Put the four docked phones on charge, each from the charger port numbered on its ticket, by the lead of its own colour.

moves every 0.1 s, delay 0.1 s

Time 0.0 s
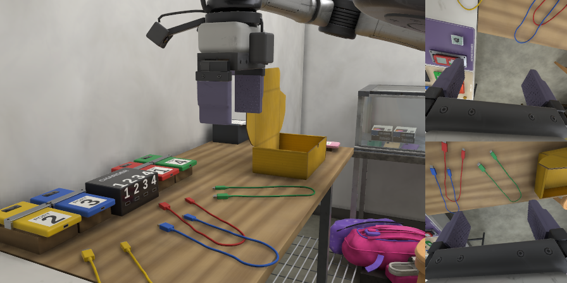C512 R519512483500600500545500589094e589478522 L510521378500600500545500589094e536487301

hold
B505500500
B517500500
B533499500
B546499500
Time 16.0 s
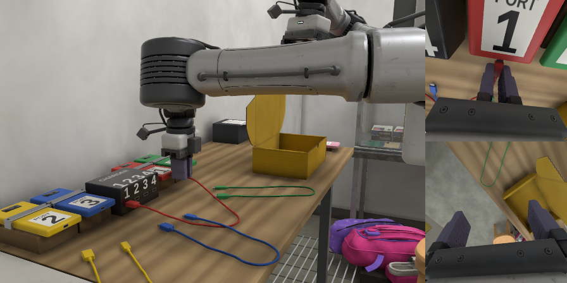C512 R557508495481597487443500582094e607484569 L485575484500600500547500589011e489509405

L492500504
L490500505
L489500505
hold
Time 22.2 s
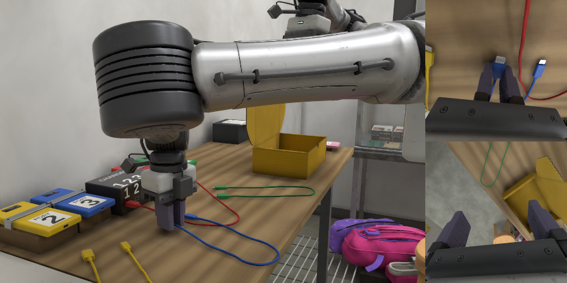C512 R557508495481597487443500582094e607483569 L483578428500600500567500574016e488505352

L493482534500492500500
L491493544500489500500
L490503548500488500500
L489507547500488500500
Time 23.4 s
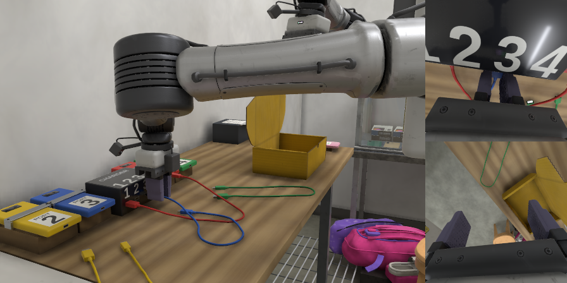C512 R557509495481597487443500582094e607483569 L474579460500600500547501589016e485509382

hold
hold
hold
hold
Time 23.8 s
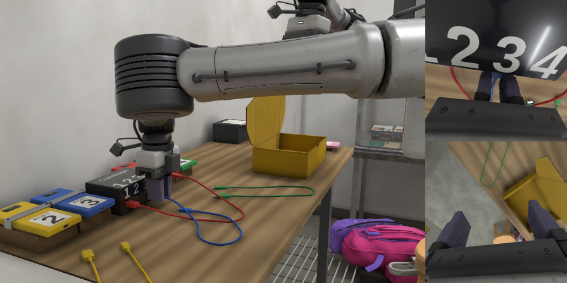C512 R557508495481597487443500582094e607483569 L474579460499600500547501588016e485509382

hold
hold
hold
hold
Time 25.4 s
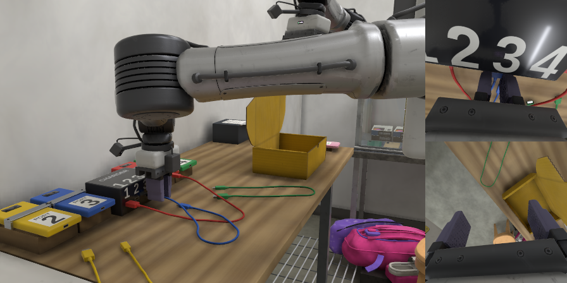C512 R557508495481597487443500582094e607483569 L474579460500600500547501588016e485509382

L497500501
L496500502
L496500503
L494500503
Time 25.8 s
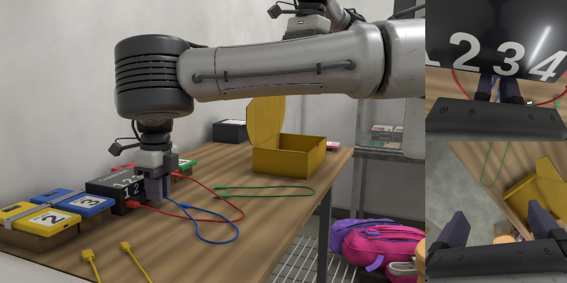C512 R557508495481597487443500582094e607483569 L473579460500600499547501588016e485509383

L492500504
L490500505
L489500505
L489500505
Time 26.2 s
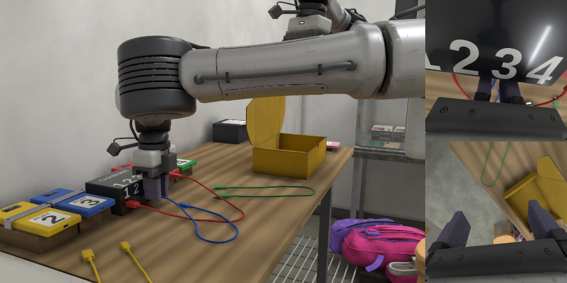C512 R558509495481597487443500582094e607483569 L472579461501600499547501588016e485510384

hold
L496500502
L499500500501500501500
L500500500
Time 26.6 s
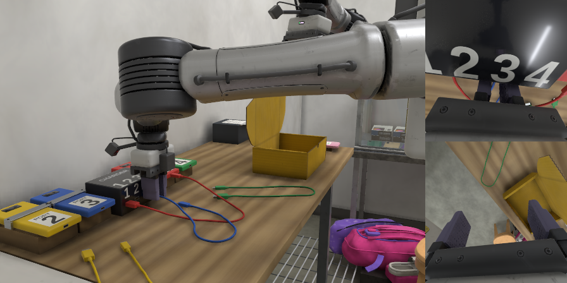C512 R558509495481597487443500582094e607483569 L471579461500600499547501588016e485510384

hold
hold
L500500500500500500510
L500500500500500500507
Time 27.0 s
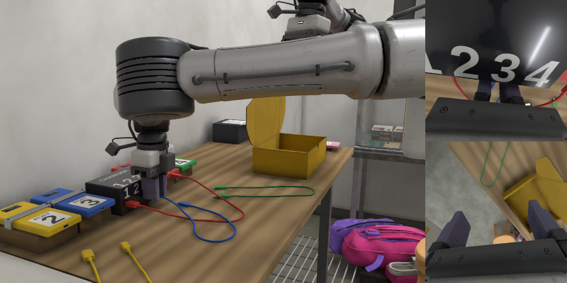C512 R557508495481597487443500582094e607483569 L471579461500600500547500588016e485510384

hold
hold
hold
hold
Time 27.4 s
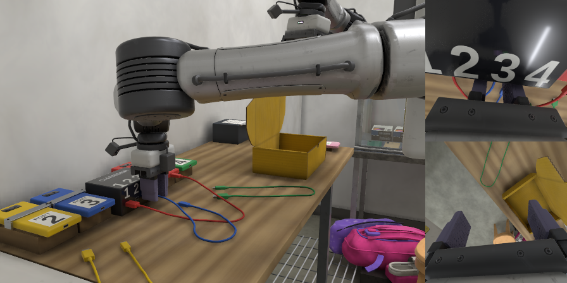C512 R557508495481597487443500582094e607483569 L471579461500600500547500588023e485510384

L500498500
L502488499
L505476495
L503470484500503500500
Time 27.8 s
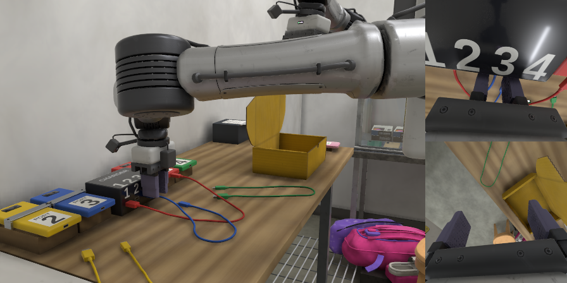C512 R557508496481597487443500582094e607483569 L472574460500600500547500588023e485507382

L498471472500507500500e499481470
L489482459500512500500e500487461
L483494450500515500500e504494455
L480501446500515499500e506497455
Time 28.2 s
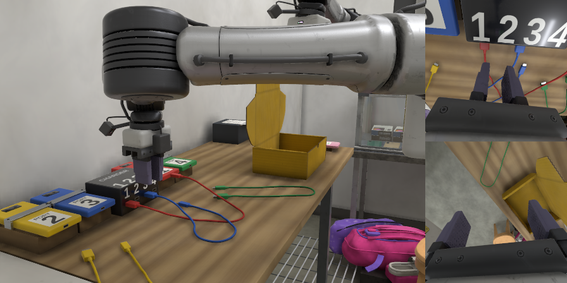C512 R557509495481597487443500582094e607483569 L468566444499600500560500580023e485502366

L480501447500515499500
L480501447500516500500
L480501447499516500500
L480501446499516500500
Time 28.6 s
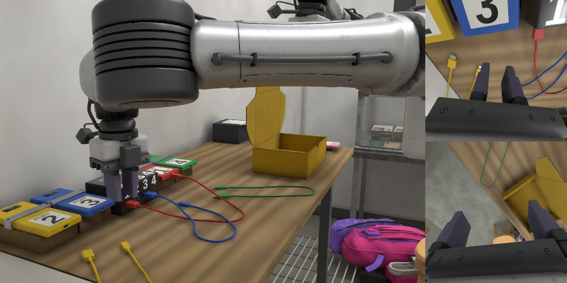C512 R557508495481597487443500582094e607483569 L459566421500600500577500564023e489502347

L481501449500515500500
L485501460500512500500e510499475
L489501474500508500500e507498484
L494500487e504499492
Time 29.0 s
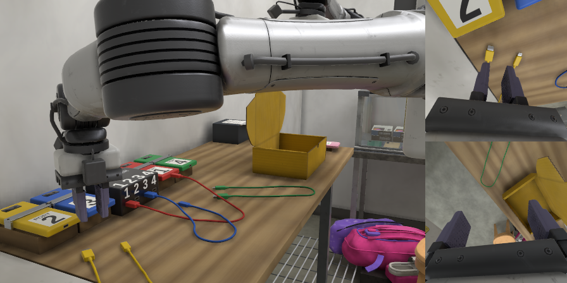C512 R557508495481597487443500582094e607483569 L452567404500600500587500549023e493502336

L498500495e502500497
Le501499500
hold
hold
hold
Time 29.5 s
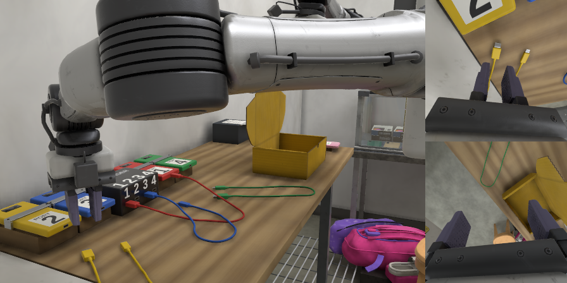C512 R557508495481597487443500582094e607483569 L451567403500600500587500549023e494502335

L501511498500500500504
L503523495
L504532494
L503534495
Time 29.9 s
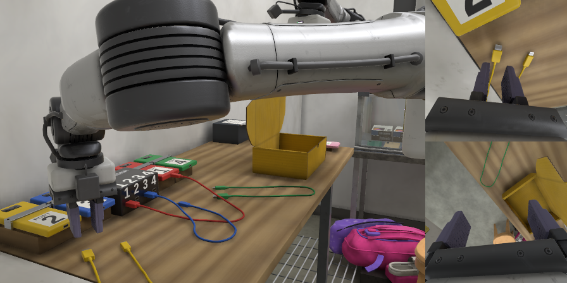C512 R557508495481597487443500582094e607483569 L452575401500600500587500549024e494505334

L501528497
L500518499
L499509500
hold
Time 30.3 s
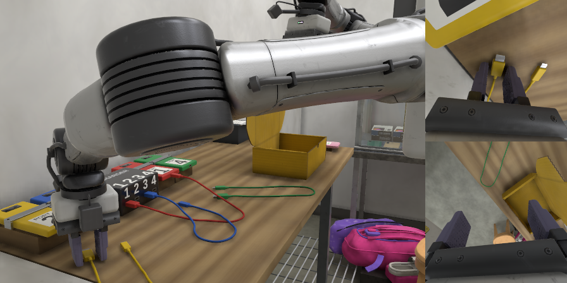C512 R557508495481597487443500582094e607483569 L453584400500600500587500549027e494509335

L500501500
hold
hold
hold
L500500500500500500473
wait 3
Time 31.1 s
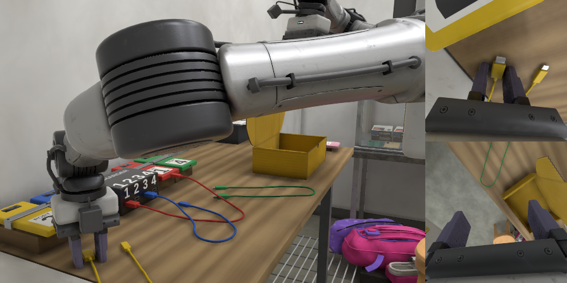C512 R557508495481597487443500582094e607483569 L453584400500600500587500549018e494509335

hold
hold
L501493500e500493499
L502481502500499500500
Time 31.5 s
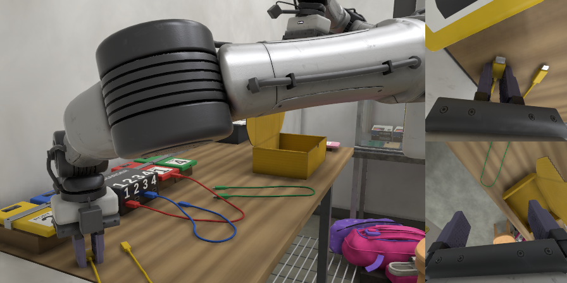C512 R557508495481597487443500582094e607483569 L453584400500600500587500549016e494508335

L509476511500495500500
L522483525500490500500
L533492538500486500500
L538498543500484500500e490499522
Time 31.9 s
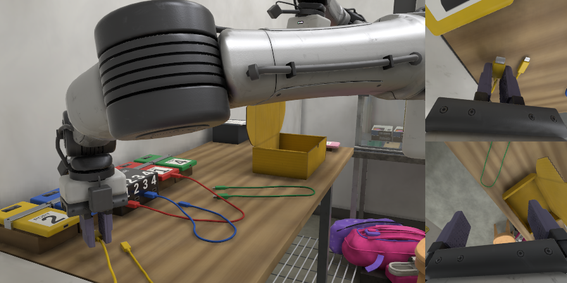C512 R557508495481597487443500582094e607483569 L459576407500600500582500557016e493506338

L538501544500483500500e489500526
L537502543500483499500e489503529
L538502543500483499500e489504533
L538502543500483500500e490505534
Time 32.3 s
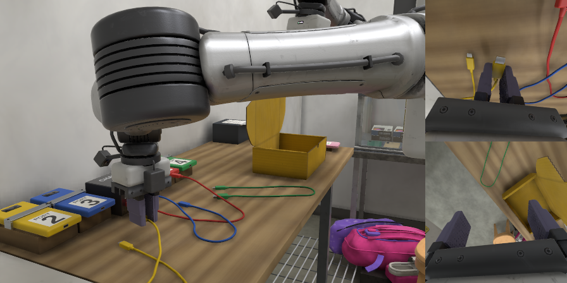C512 R557508495481597487443500582094e607483569 L476576425500600500565500576016e488507350

L526502543500484500500e491505538
L505503543500487500500e492503541
L482503539501492500500
L466504530
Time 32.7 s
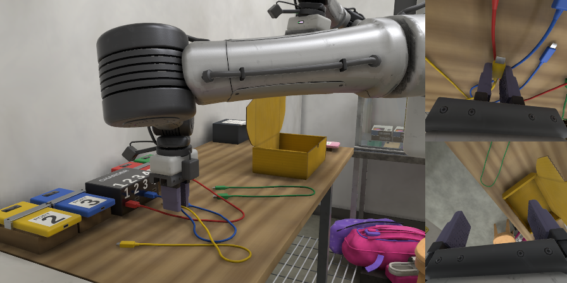C512 R557509495481597487443500582094e607483569 L483577444500600499548501588016e485509367

L464503520500499500500
L475504512
L486502506
L494501502
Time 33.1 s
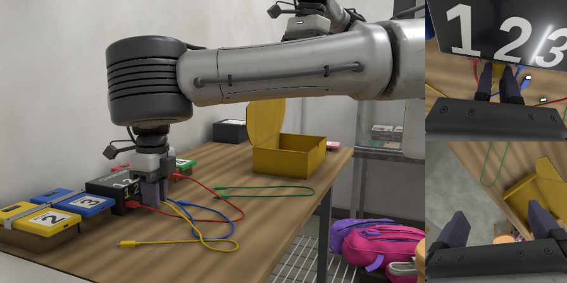C512 R557508495481597487443500582094e607483569 L471579452500600500546500589016e485511375

hold
hold
hold
hold
L498500501
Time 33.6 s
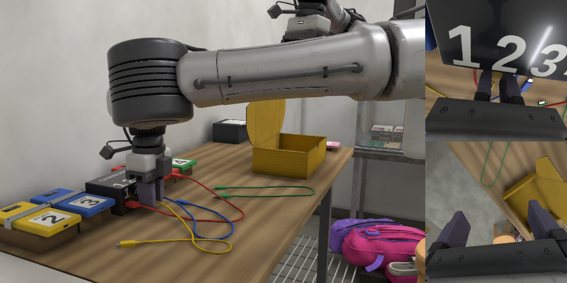C512 R557508495481597487443500582094e607483569 L470579453500600500547500589016e485511375

L496501502
L496501502
L496500502
L494500503
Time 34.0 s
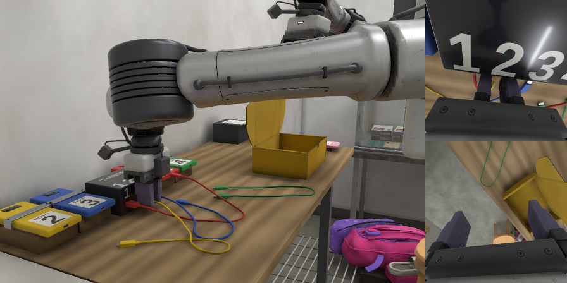C512 R557508495481597487443500582094e607483569 L469579453500600500546500589016e485511376

L492500504
L491500504
L490500505
L491500504
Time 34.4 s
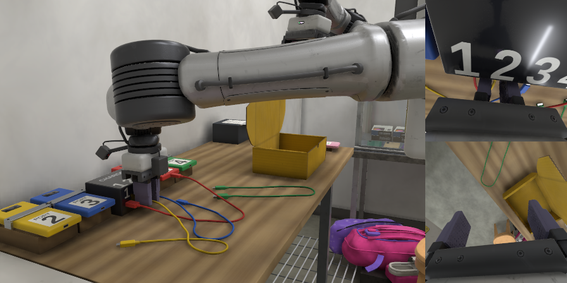C512 R558509495481597487443500582094e607483569 L468579454501600499547500589016e485511378

hold
L496500502
L499500500
L500500500501500501500
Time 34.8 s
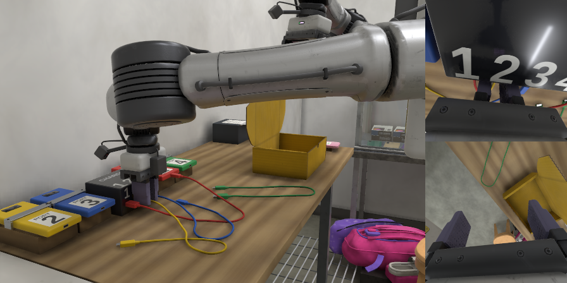C512 R558509495481597487443500582094e607483569 L467579454501600499546500589016e485511377

hold
hold
L500500500500500500510
L500500500500500500507
hold
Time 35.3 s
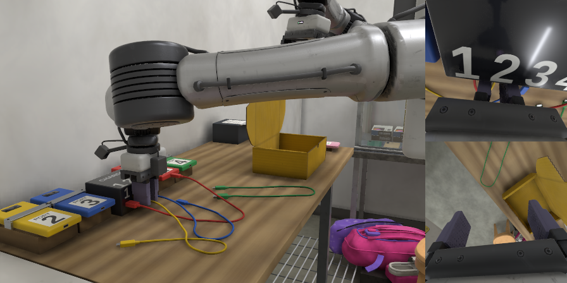C512 R557508495481597487443500582094e607483569 L467579454500600500546500589016e485511377

hold
L500498500
L502490499e499490499
L504481497e499487495
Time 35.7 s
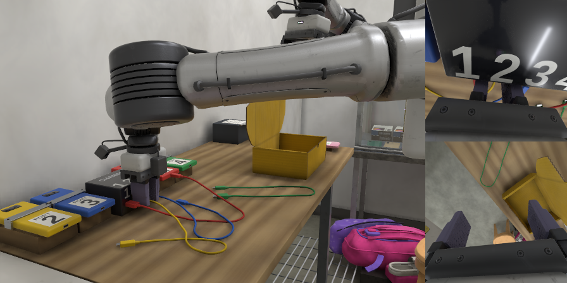C512 R557508495481597487443500582094e607483569 L468578454500600500546500589023e485510377

L506472490500498500500e499483487
L506469483500494500500
L503479472500489500500
L499491465500485500500
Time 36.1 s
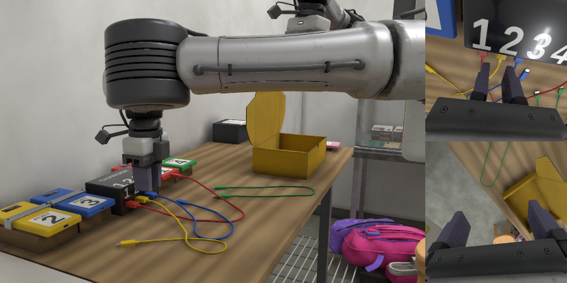C512 R557508495481597487443500582094e607483569 L470567449499600500541500591023e485503368

L497500461500483499500
L497501461500483500500
L497501461500483500500
L497501462500483500500e508496467
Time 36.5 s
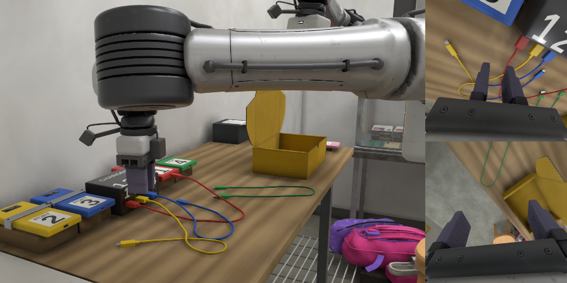C512 R557508495481597487443500582094e607483569 L468566432499600500517500598023e487504352

L496501463500483499500e510497470
L496501465500484500500
L498502473499488500500
L499500482499492500500
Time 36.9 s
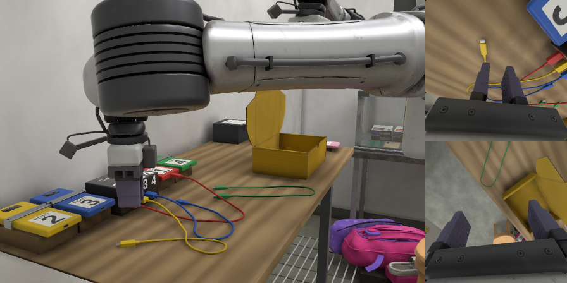C512 R557509495481597487443500582094e607483569 L467567417500600500493500600023e492503340

L499500492500496500500
L499500497
hold
hold
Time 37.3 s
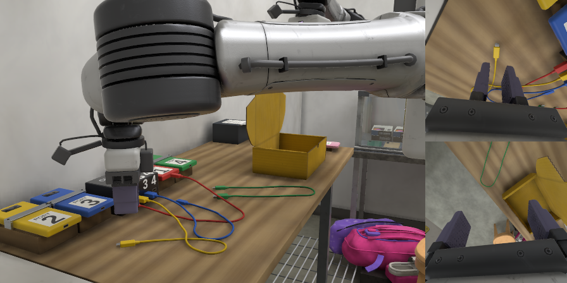C512 R557508495481597487443500582094e607483569 L466567413500600500488500599023e492503338

hold
L502510501500496500500
L504522502500492500500
L506532502500492500500
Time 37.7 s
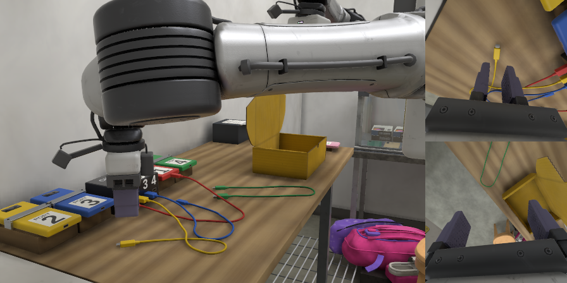C512 R557508495481597487443500582094e607483569 L467571414500600500482500598023e492505338

L505534502500493500500
L503527501
L501518501e499505503
L500509500e499499502
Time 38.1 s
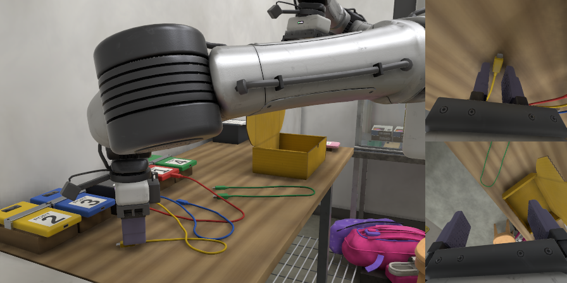C512 R557508495481597487443500582094e607483569 L469583414500600500476500597023e492510340

L500503500e500500500
L500501500e500501500
hold
hold
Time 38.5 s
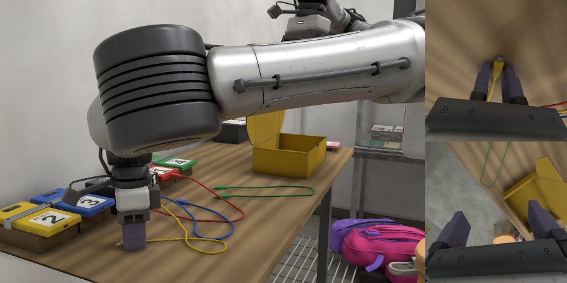C512 R557509495481597487443500582094e607483569 L468584414500600500476500597023e491510341

hold
L500500499500500500477
hold
L500500500
hold
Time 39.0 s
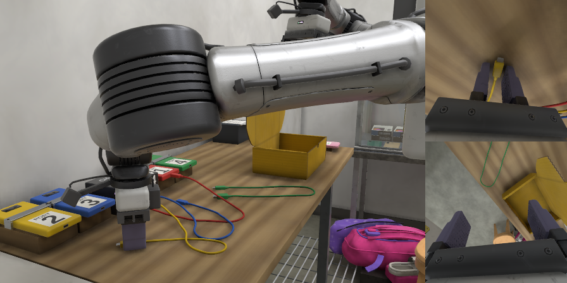C512 R557508495481597487443500582094e607483569 L468584414500600500476500597020e492510341

hold
hold
L500494500
L500483500
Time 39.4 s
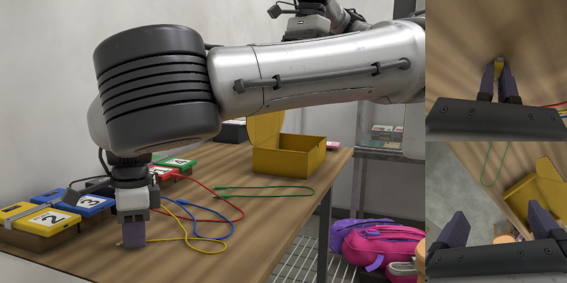C512 R557508495481597487443500582094e607483569 L468584414500600500476500597011e492510340

L497473499500503500500
L492468497500507500500
L489474495500512500500
L486486494500516500500
